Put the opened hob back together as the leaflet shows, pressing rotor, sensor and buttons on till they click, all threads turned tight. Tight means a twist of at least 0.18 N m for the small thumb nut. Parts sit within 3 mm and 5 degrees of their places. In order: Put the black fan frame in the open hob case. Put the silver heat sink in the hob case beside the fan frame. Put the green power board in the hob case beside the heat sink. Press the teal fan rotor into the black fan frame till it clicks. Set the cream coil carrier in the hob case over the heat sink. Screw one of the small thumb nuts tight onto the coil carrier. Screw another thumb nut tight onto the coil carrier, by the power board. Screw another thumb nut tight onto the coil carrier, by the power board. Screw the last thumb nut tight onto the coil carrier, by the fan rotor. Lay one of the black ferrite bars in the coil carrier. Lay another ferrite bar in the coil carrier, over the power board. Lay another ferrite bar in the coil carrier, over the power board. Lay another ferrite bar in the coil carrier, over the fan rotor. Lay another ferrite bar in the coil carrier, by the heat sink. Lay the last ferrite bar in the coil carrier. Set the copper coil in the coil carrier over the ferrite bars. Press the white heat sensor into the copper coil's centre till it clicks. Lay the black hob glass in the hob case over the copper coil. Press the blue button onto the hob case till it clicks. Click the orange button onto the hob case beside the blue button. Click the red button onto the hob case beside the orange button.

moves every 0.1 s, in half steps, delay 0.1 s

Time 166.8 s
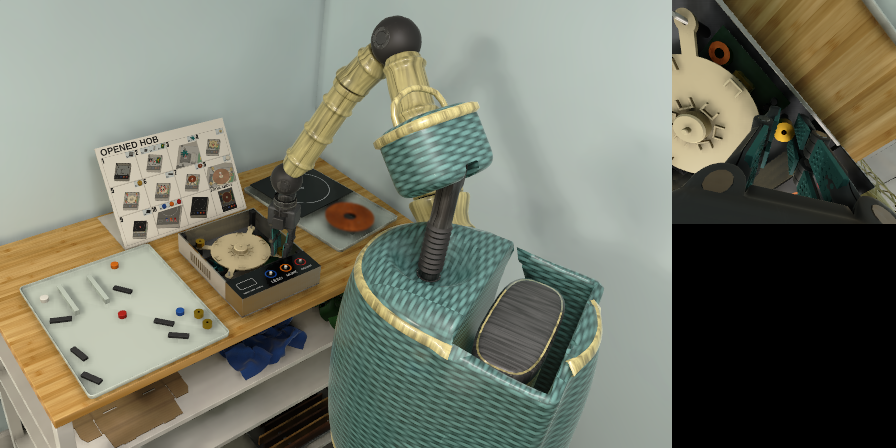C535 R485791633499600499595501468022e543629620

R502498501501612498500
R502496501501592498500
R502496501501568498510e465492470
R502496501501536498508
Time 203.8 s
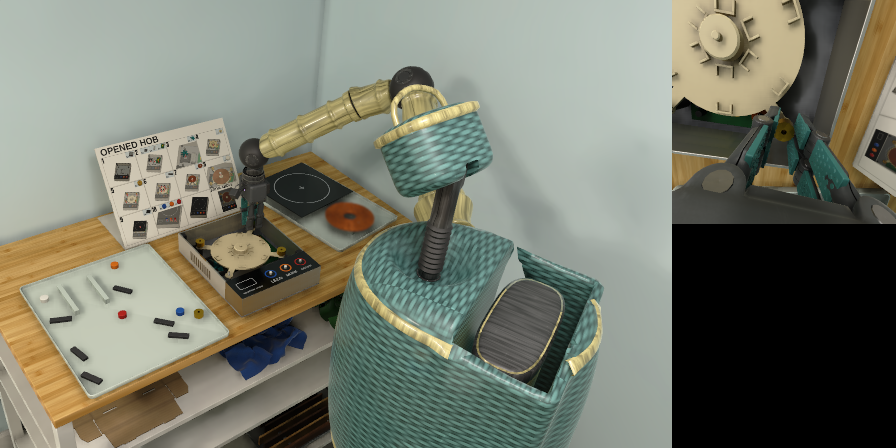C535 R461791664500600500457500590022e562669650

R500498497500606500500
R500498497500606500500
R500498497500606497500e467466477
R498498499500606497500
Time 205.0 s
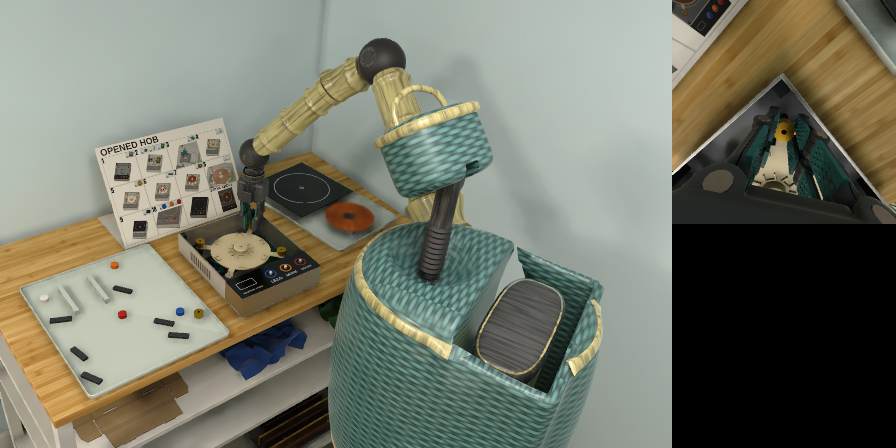C535 R461791663499600499591500460022e537646631

R500496500503606497500
R500496500501602498500
R500498500501586498500
R500498500501564498500e468490470
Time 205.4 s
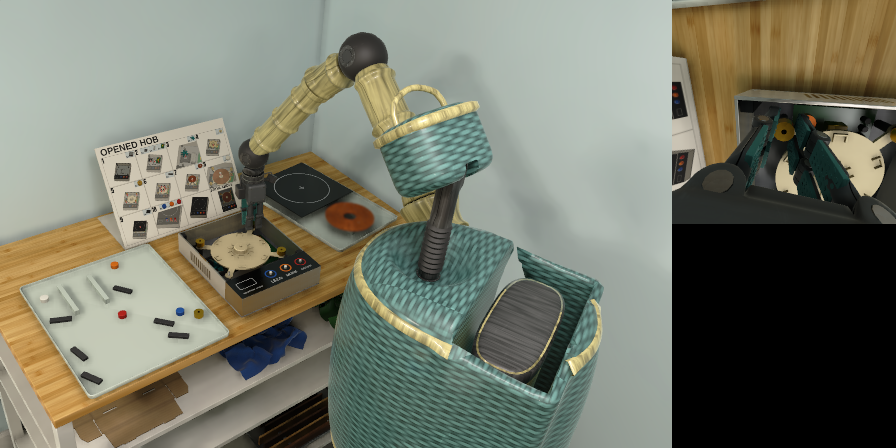C535 R460791663500600500535500406023e525641621

R500498500503536500500
R500498500502514501500
hold
R500498500500502500494
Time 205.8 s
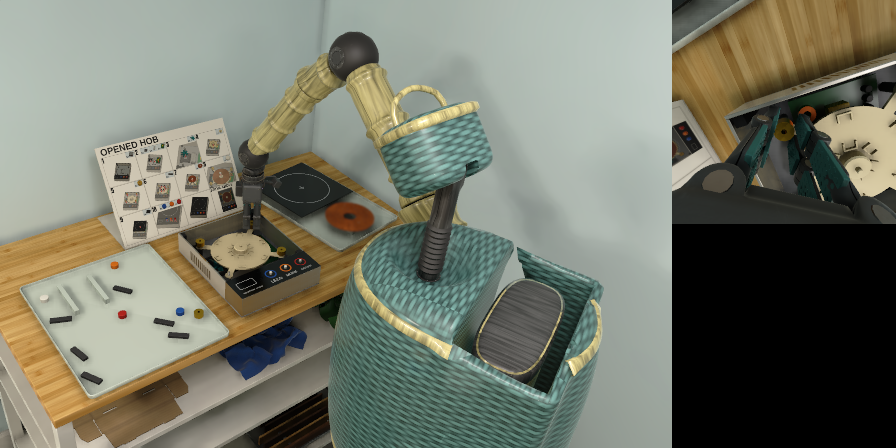C535 R460791663500600500506500400023e520640617

R500498500500502500500
R500498500500520500500
R500498500500540500500
R497498500501532498500
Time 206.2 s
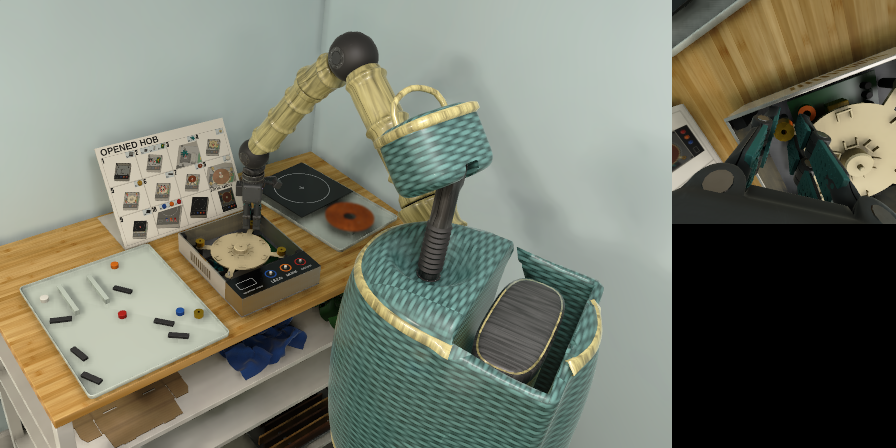C535 R461791663500600500499500400023e519640616

R500498500501512498500
hold
hold
R500498500500500500510
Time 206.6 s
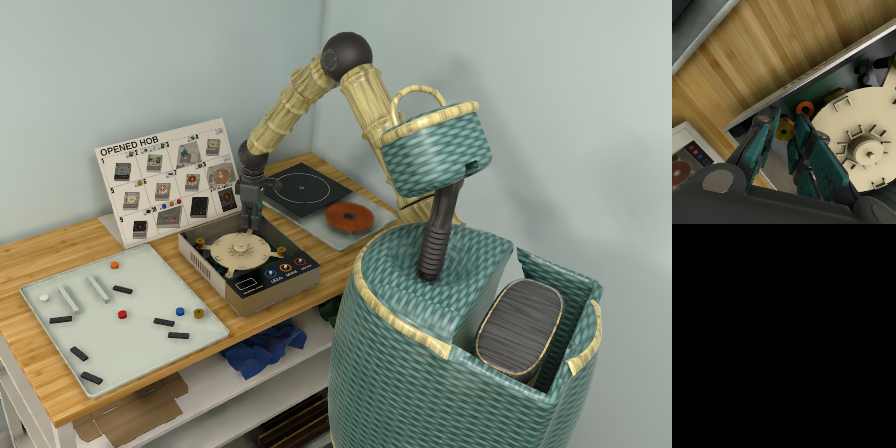C535 R460791663500600500484500401021e516639614

hold
R500498500
hold
hold
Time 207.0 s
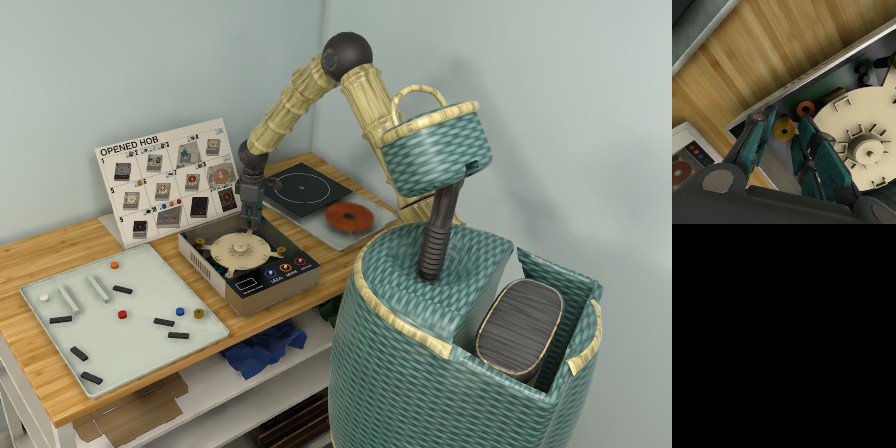C535 R460791663500600500484500401032e516639614

hold
R500476500
R500454497500496500500
R495442478500484500500e525462482
R488444453500466500503e528460479
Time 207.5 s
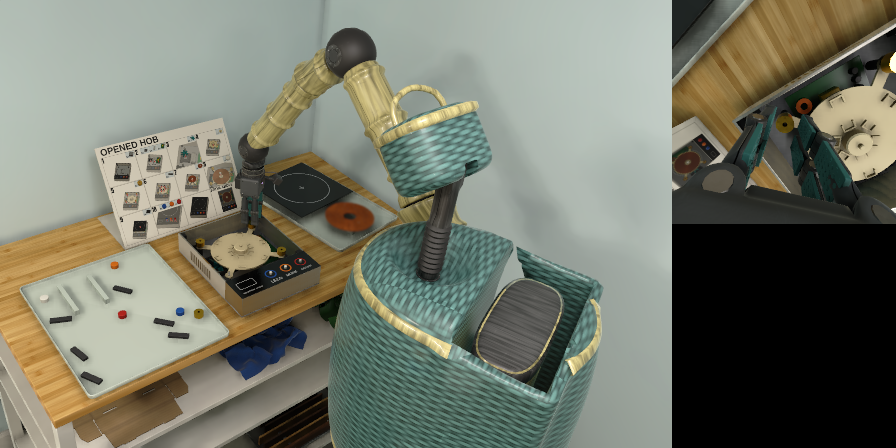C535 R460786664500600500485500401032e518636612

R478464421500440500503e522466480
R468490392500416500500e513478485
R464502378500404500500e505486488
R465504374498402499500e501492490
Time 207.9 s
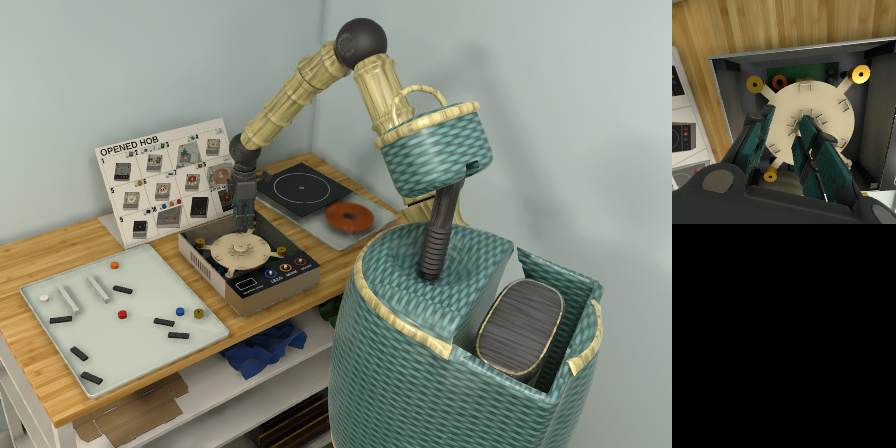C535 R456778647500600501529501404035e523629608

R465504371498402499500e496496492
R465504374497404500500e493500496
R465504374497400500500e488504498
R464506375497402500500e483510499
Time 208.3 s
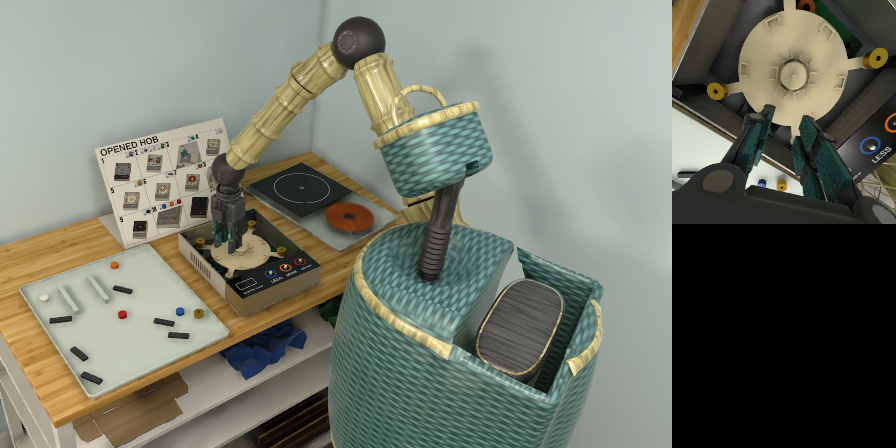C535 R447779616500600501591500458035e521627605

R464506375497404500500e477516499
R465506374499402502500e473518498
R467508378499404502500e467522498
R469514385497410500500e459530499
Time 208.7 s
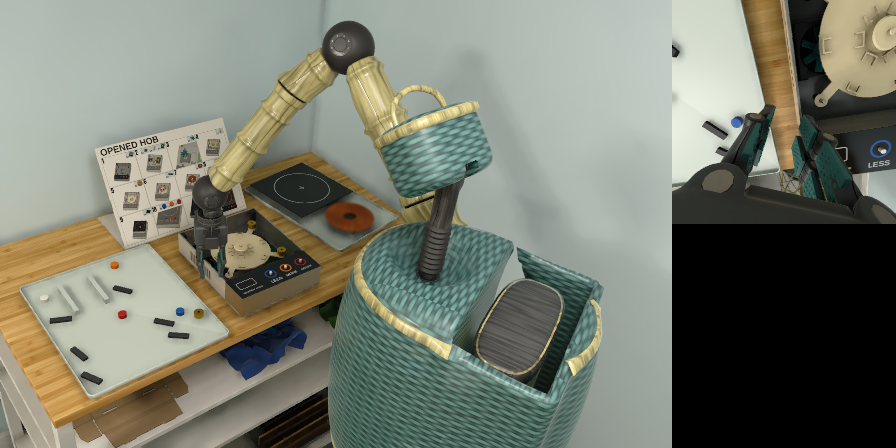C535 R440780589500600501595500531035e516630603

R474536416497434500500e453538497
R484554450498462499500e451540496
R494552479500484500500e462534499
R498538493499496502500e476522501
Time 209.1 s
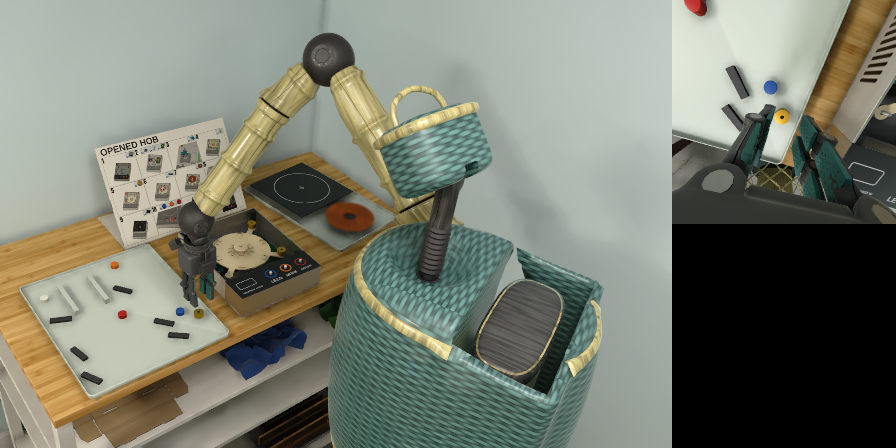C535 R435789572501600501573499568035e505637601

R501520498e489512501
hold
hold
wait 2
R500514500
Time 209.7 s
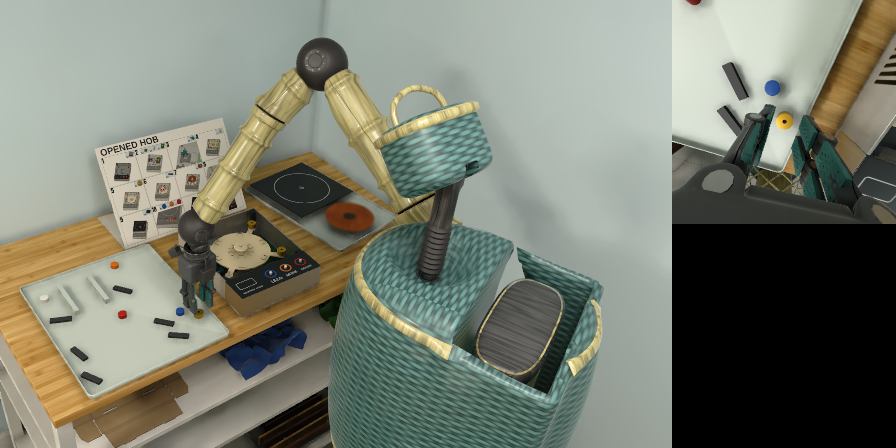C535 R435793572500600500573500568035e502640601

R500528500500498500500
R500532500
R502526501
R500514500
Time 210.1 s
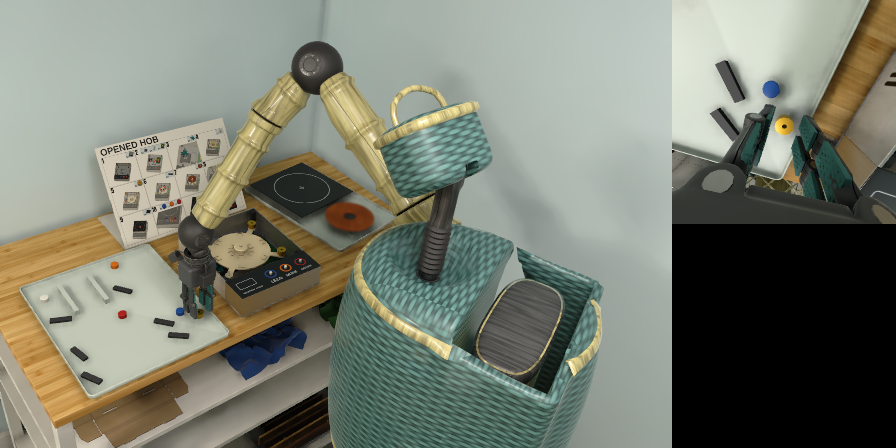C535 R435798572500600500572500569035e499642601

hold
hold
R501500498500500500483
hold
